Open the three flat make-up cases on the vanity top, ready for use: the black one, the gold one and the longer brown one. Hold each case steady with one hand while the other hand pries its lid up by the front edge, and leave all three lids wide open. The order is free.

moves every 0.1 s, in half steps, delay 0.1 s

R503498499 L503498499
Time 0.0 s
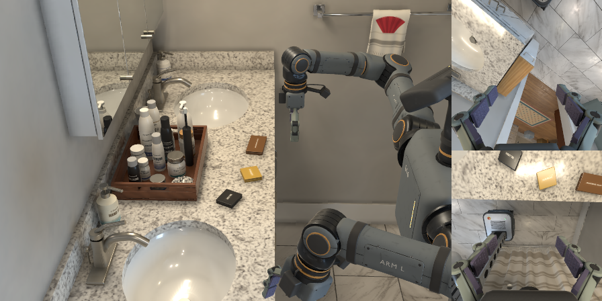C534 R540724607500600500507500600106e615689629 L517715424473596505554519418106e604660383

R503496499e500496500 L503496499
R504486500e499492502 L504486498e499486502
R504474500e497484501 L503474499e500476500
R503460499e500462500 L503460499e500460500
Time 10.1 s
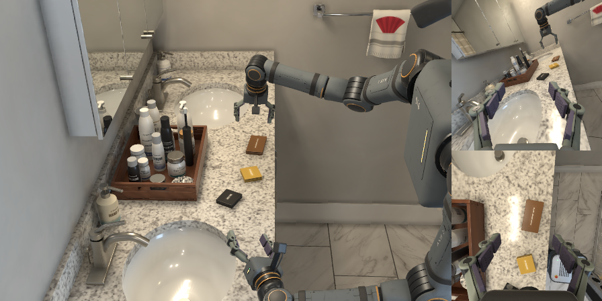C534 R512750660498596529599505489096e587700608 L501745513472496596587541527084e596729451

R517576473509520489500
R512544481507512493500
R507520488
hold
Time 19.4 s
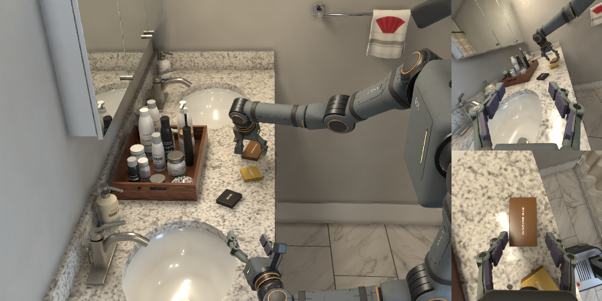C534 R510770654517590540592500462074e572703595 L501745513472496596587541527084e596729451

R504494519502498501500
R506492539503496499500
R508496548503494499500
R510504540500496500500
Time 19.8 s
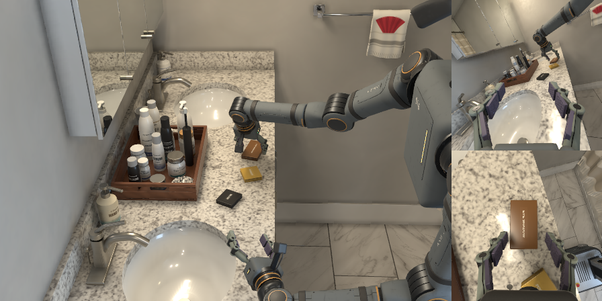C534 R510769657516590541593500463074e572702595 L501745513472495596587541527084e596729451

R510512525
R510512514
R507506504
hold
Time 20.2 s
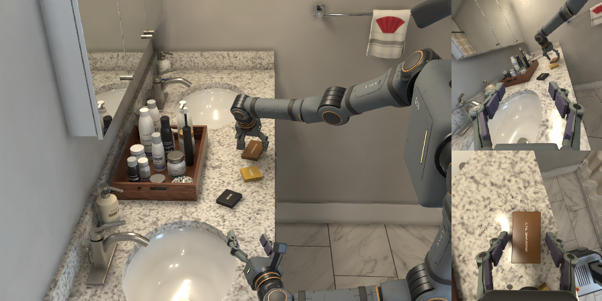C534 R512772663516590541593500464074e569698597 L501745513472496596587541527084e596729451

hold
R504498498
R504498498500500500476
hold
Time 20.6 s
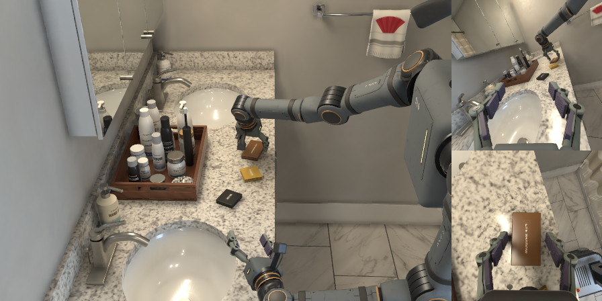C534 R512772663516590541593500464074e569697597 L501745513472496596587541527084e596729451

hold
hold
hold
hold
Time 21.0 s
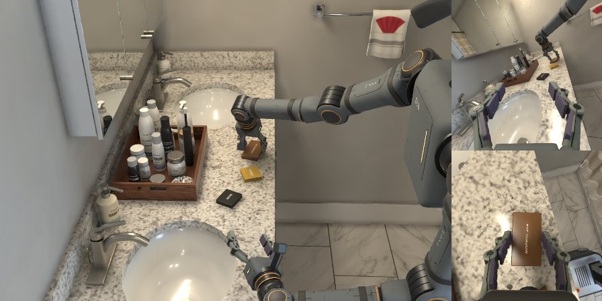C534 R512772663516590541593500464059e568697597 L501745513472496596587541527084e596729451

hold
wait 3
R503480499
R502460501
R501434503
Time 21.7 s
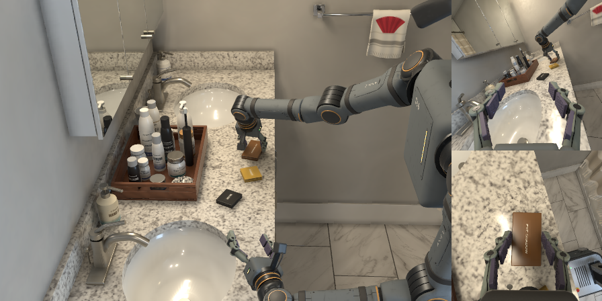C534 R512771663516590541593500464059e570698597 L501745513472496596587541527084e596729451

R500420500
R496418488499498502500
R490428475496496502500
R475450449491490504500
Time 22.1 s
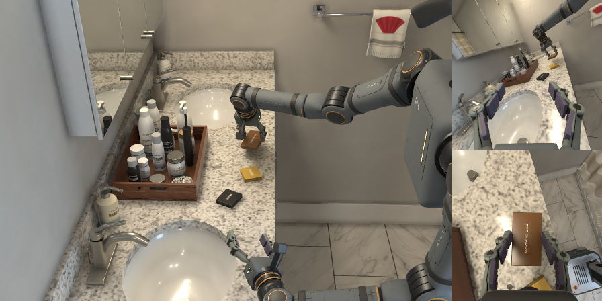C534 R511759663514590541594501465059e574699600 L502745513472495596587541527084e596729451

R461470423487484506500
R448490399483480508500
R442502383481476512500
R440508374478476512500
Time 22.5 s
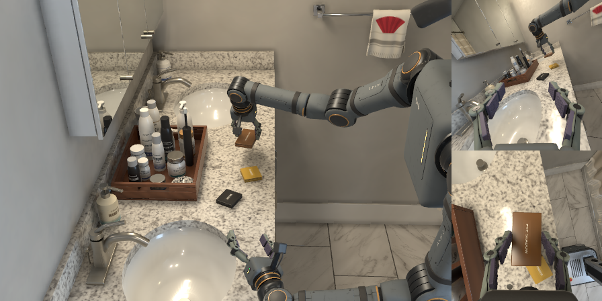C534 R504754650508593535596502474059e574703597 L501745513472495596587541527084e596729451

R443510369477476514500
R448508365475476513500
R453506364475474513500
R457502362475474513500
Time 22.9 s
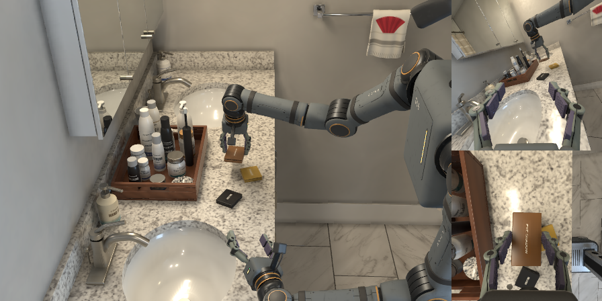C534 R494756631498597525599506485059e573706592 L501745513472495596587541527084e596729451

R463502361475474513500
R471500359474474512500
R478500356474474512500
R485498356472474511500
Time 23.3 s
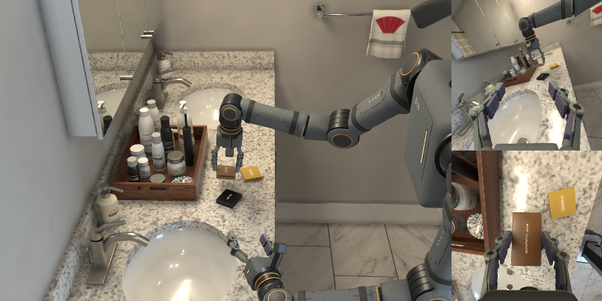C534 R487757608488599510599512500059e573711584 L501745513472495596587541527084e596729451

R492496355472476511500
R499494355472476511500
R506492355470476510500
R514490355470476510500
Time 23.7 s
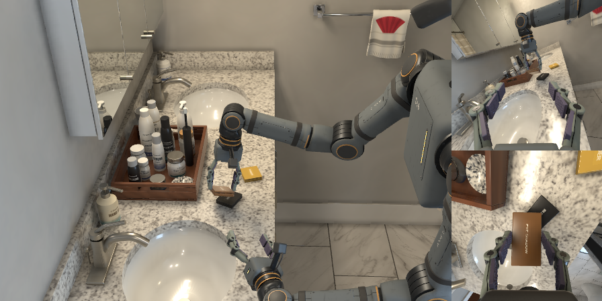C534 R485757584481598492597520511059e575715576 L501745513472495596587541527084e596729451

R518486355468474510500
R526482358468476510500
R529476360468476510500
R537470363469478509500
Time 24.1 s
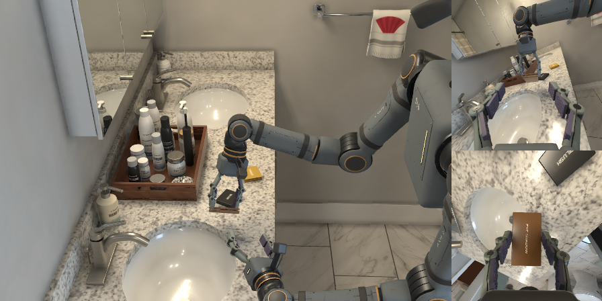C534 R487755560477593473593529521059e579720567 L501745513472495596587541527084e596729451

R541464367470478510500
R544458379474482507500
R545454391480486506500
R543454416486492503500
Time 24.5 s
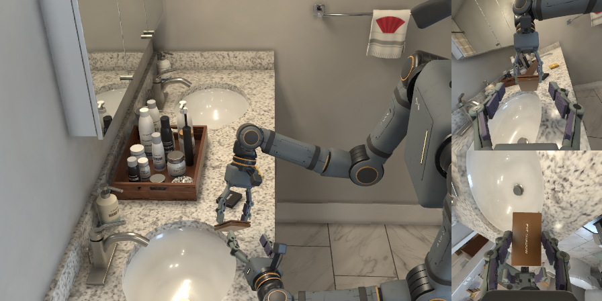C534 R493749537477586455589538527059e584723557 L501745513472495596587541527084e596729451

R537460441
R524472466
hold
hold
